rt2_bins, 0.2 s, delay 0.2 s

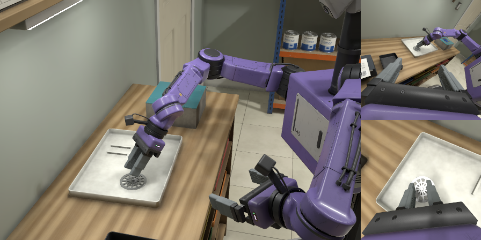R 656 -61 52, 56 15 -81, 27 -96 0, 30. L 496 350 273, 31 -88 -37, -92 -38 13, 94. Base. Camera 749 937 793, -20 -84 -50, -97 23 0

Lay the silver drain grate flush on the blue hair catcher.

0 128 128 124 128 128 128 173 128 128 128 128 128 128 0 128 128 128
